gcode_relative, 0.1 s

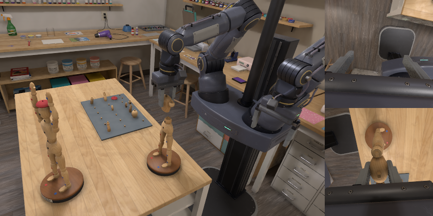R 458 -51 298, 0 0 -100, 99 -10 0, 34. L 240 256 265, 0 0 -100, 0 -100 0, 110. Base. Camera 923 499 707, -54 -66 -52, -80 60 7

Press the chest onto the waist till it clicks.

T1 G91 G1 X0.3 Y6.2 Z-2.5 A0.4 B-0.1 C-0.5 S1.5
T2 G91 G1 X0.1 Y0.3 Z-0.1
